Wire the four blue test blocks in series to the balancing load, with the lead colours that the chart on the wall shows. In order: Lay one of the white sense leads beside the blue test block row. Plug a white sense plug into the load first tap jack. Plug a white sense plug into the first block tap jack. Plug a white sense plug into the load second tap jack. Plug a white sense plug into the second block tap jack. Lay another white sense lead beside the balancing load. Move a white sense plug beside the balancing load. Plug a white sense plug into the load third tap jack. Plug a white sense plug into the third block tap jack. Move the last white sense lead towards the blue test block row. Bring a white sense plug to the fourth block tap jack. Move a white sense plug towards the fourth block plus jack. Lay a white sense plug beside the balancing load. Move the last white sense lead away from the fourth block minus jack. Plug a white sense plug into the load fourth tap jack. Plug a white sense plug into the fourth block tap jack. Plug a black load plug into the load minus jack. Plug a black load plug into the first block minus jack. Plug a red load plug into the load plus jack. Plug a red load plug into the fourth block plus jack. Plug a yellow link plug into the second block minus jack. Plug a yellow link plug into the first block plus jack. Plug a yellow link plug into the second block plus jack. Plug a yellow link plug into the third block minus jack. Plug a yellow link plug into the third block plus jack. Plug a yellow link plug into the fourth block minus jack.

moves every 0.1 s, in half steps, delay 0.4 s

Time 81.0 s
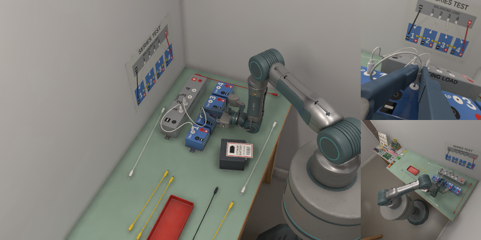C549 R500832562407499537537499593007e566740528

hold
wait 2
R499496498499500496500
R491498502491500477500
R486500505482500457500
R489498504478500445500
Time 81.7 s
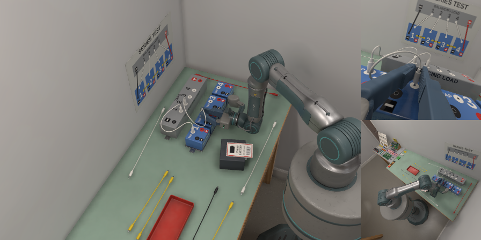C549 R500833562407499537537500593018e566740528

R498500500478500445500
R501498496486500464500
R501498494495500485482
hold
hold
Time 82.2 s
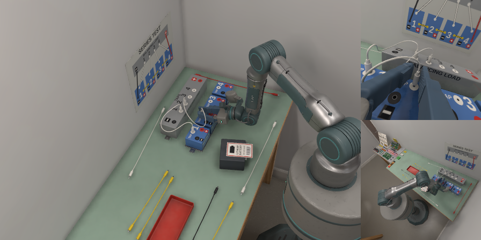C549 R498834563410525536537500593018e565725525

hold
hold
hold
hold
hold
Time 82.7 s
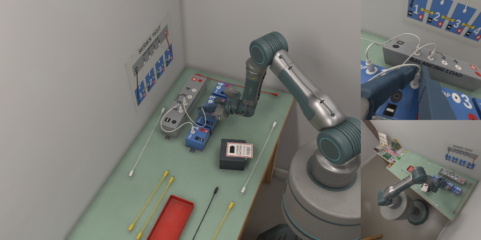C549 R498834563416541534537499593011e564715522

R500508498
R501518496
R501522496
R500520498
R500522498499500498500
R501524496
hold
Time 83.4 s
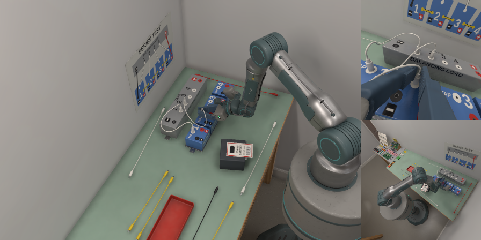C549 R498835563415541534537499593010e564717522

hold
hold
R501510496
R501504496
R501500496
